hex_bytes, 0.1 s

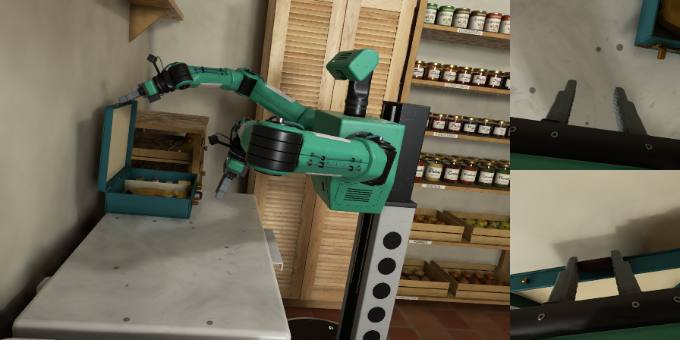R -437 118 1306, -88 47 -7, -8 0 100, 40. L -69 349 1097, -35 94 -3, -8 0 100, 46. Base. Camera 473, 3 24 97, 99 -11 0

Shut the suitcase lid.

800800800800800800AC8800800800800800800950800800800
